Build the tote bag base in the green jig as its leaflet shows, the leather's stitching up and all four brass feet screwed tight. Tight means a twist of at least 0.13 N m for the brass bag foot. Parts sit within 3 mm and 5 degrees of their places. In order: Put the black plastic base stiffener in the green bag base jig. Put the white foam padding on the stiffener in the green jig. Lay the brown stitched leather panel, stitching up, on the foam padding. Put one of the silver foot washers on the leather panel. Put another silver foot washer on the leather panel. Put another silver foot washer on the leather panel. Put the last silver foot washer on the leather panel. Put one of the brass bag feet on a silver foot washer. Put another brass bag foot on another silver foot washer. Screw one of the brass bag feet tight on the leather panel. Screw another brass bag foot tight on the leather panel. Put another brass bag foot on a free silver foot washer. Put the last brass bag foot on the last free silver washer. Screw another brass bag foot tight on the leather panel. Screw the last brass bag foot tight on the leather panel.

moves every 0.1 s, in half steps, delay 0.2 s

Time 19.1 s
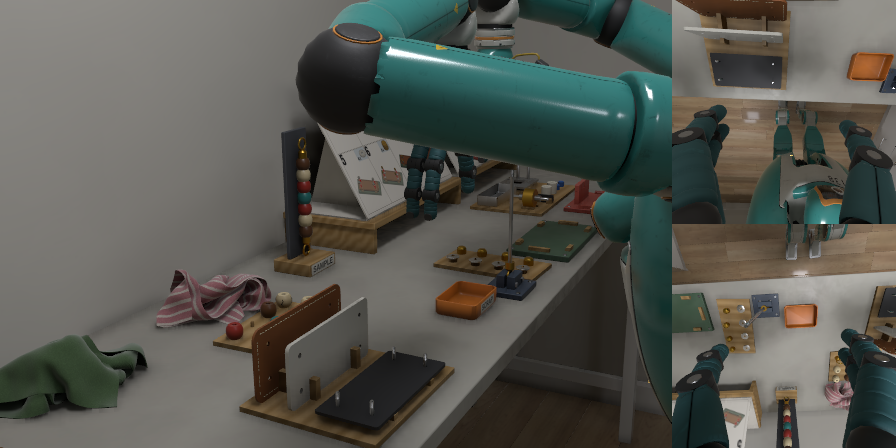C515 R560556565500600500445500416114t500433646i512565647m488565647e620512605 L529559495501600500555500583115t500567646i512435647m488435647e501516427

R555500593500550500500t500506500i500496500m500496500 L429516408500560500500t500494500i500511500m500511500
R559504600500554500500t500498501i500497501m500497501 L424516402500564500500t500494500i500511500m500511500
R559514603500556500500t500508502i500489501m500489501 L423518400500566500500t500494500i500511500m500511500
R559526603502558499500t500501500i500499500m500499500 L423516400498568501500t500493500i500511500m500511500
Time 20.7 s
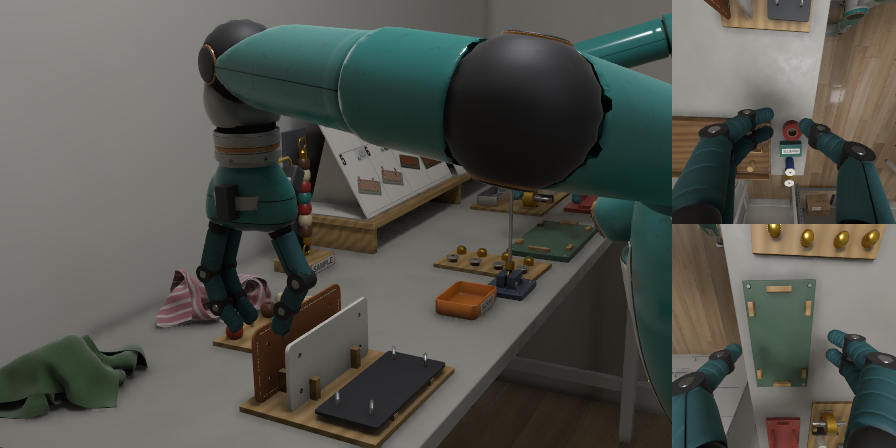C515 R600594632500600500413500550095t500443645i512556646m488556646e665516603 L477571428500600500586500449024t500523645i512482646m488482646e525517370

R500500500 Lt500490497i500505498m500505498
Lt500501502i500495502m500495502
Lt500499500i500500501m500500501
Lt500503502i500495501m500495501
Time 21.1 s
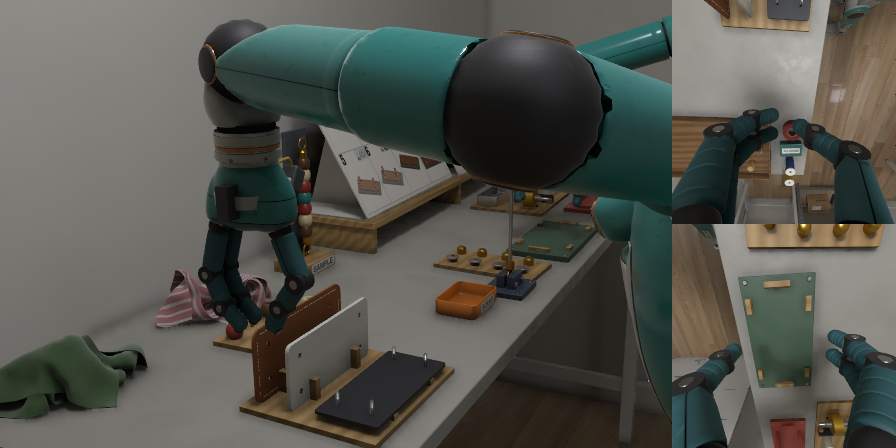C515 R600595632500600500414500551095t500443645i512556646m488556646e665516603 L477571428500600500586500449015t500517644i512485646m488485646e525517370

hold
hold
hold
hold
R492490488
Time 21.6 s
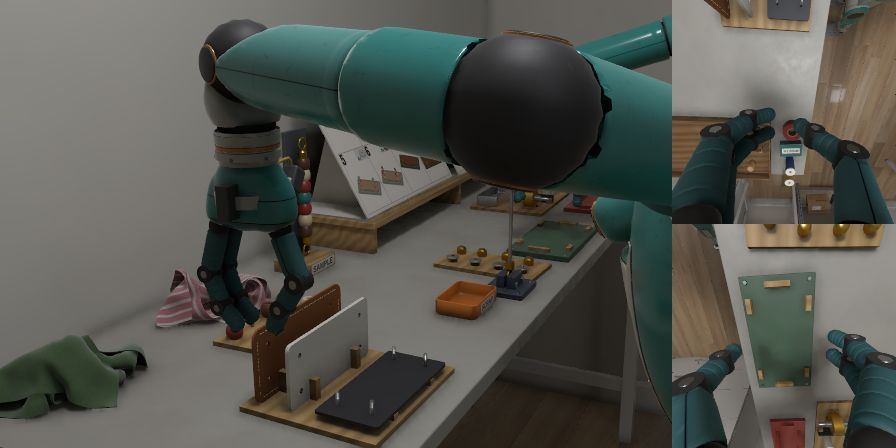C515 R600595632500600500414500551095t500443645i512556646m488556646e665516603 L477571428500600500586500449020t500519645i512482646m488482646e525517370

R485478474
R472458450
R459440429
R450428416
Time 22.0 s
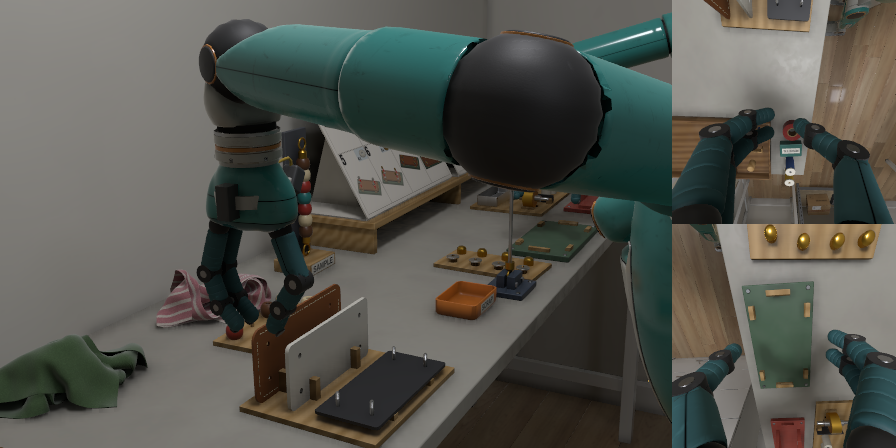C515 R597590626500600500414500551095t500443645i512556646m488556646e665515603 L477571428500600500586500449020t500519645i512482646m488482646e525517370

R448426410e473490505
R446424409
R445426407
R445432404
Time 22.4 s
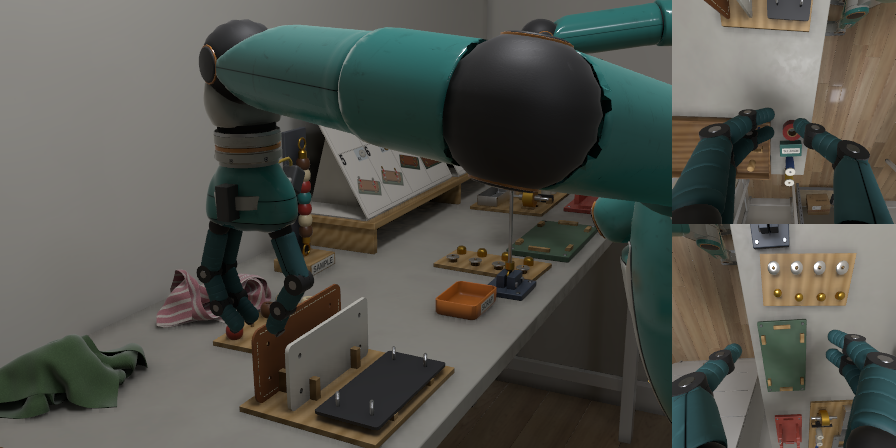C515 R586574608500600501414499552095t500443645i512556646m488556646e660513604 L477571428500600500586500449020t500519645i512482646m488482646e525517370

R443438401
R441448400
R439458394e401486499
R439478391
